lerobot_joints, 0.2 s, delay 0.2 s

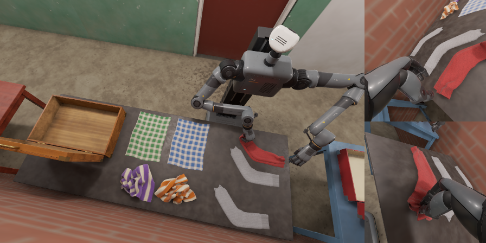R joints 25 37 -70 132 12 -80 51, 364 29 802, -8 -5 -100, 81 58 -10, 0, tips 17 33 124, 24 49 125, 6 50 125, -13 47 121. L joints 9 107 -30 132 76 -28 20, 482 310 900, 0 0 -100, -87 48 0, 40, tips 17 -18 123, 26 -75 124, 6 -75 124, -15 -75 121. Torso joints 615. Base. Camera 830 -405 1999, -39 -4 -92, -16 99 3
{"right_j1.pos": 25.0, "right_j2.pos": 36.7, "right_j3.pos": -69.6, "right_j4.pos": 131.7, "right_j5.pos": 11.9, "right_j6.pos": -80.0, "right_j7.pos": 50.6, "right_grip.pos": 0, "right_thumb_x.pos": 16.6, "right_thumb_y.pos": 33.5, "right_thumb_z.pos": 124.4, "right_index_x.pos": 23.6, "right_index_y.pos": 49.1, "right_index_z.pos": 124.5, "right_middle_x.pos": 5.6, "right_middle_y.pos": 49.8, "right_middle_z.pos": 125.2, "right_ring_x.pos": -12.6, "right_ring_y.pos": 47.1, "right_ring_z.pos": 121.1, "left_j1.pos": 9.1, "left_j2.pos": 107.4, "left_j3.pos": -29.6, "left_j4.pos": 132.4, "left_j5.pos": 76.3, "left_j6.pos": -27.6, "left_j7.pos": 20.2, "left_grip.pos": 41, "left_thumb_x.pos": 17.2, "left_thumb_y.pos": -18.5, "left_thumb_z.pos": 123.3, "left_index_x.pos": 26.1, "left_index_y.pos": -74.8, "left_index_z.pos": 124.4, "left_middle_x.pos": 5.6, "left_middle_y.pos": -74.7, "left_middle_z.pos": 124.2, "left_ring_x.pos": -15.1, "left_ring_y.pos": -75.3, "left_ring_z.pos": 120.9, "t1.pos": 615.1, "forward.pos": 0.0, "left.pos": 0.0, "turn_left.pos": 0.0}

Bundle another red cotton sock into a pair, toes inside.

{"right_j1.pos": 34.3, "right_j2.pos": 29.2, "right_j3.pos": -64.1, "right_j4.pos": 125.3, "right_j5.pos": 30.1, "right_j6.pos": -92.0, "right_j7.pos": 48.5, "right_grip.pos": 0, "right_thumb_x.pos": 23.6, "right_thumb_y.pos": 78.6, "right_thumb_z.pos": 100.3, "right_index_x.pos": 21.8, "right_index_y.pos": 24.0, "right_index_z.pos": 110.9, "right_middle_x.pos": 5.6, "right_middle_y.pos": 35.3, "right_middle_z.pos": 117.0, "right_ring_x.pos": -13.1, "right_ring_y.pos": 47.8, "right_ring_z.pos": 121.1, "left_j1.pos": 9.1, "left_j2.pos": 107.4, "left_j3.pos": -29.6, "left_j4.pos": 132.4, "left_j5.pos": 76.3, "left_j6.pos": -27.5, "left_j7.pos": 20.2, "left_grip.pos": 41, "left_thumb_x.pos": 17.3, "left_thumb_y.pos": -18.3, "left_thumb_z.pos": 123.3, "left_index_x.pos": 26.5, "left_index_y.pos": -74.9, "left_index_z.pos": 124.4, "left_middle_x.pos": 5.6, "left_middle_y.pos": -74.7, "left_middle_z.pos": 124.2, "left_ring_x.pos": -15.1, "left_ring_y.pos": -75.4, "left_ring_z.pos": 120.8, "t1.pos": 615.4, "forward.pos": -0.2, "left.pos": 0.0, "turn_left.pos": 0.0}
